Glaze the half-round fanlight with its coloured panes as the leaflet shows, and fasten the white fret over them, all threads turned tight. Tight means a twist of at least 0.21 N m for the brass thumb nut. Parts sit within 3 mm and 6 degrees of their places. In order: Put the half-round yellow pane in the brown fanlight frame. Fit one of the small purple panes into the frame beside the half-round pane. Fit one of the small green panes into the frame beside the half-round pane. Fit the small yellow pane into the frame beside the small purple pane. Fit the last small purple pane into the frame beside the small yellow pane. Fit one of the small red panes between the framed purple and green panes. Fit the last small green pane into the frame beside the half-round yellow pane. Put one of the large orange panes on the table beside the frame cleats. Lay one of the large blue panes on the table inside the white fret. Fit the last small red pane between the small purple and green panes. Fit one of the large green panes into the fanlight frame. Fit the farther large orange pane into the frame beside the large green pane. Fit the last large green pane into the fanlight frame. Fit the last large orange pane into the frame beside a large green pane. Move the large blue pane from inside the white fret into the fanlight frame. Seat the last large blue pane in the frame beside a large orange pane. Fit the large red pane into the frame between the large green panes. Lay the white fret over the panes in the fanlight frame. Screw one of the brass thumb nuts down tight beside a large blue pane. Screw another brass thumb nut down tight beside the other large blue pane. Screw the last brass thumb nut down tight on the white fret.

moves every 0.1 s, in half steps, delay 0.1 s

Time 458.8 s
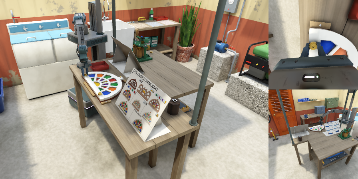C532 R403702639500600500576499565040e381606716

R498502501500376500500
R496500501500374500500
R496498501501374502500
R496498499501374502500
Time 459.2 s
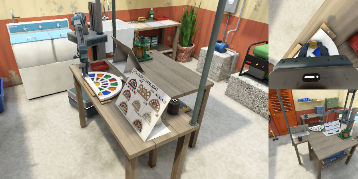C532 R403702639500600500501500600040e377606715

R498500501500374500500
R498500501500374500500
R498500501500374500500e475508495
R500500500501374502500
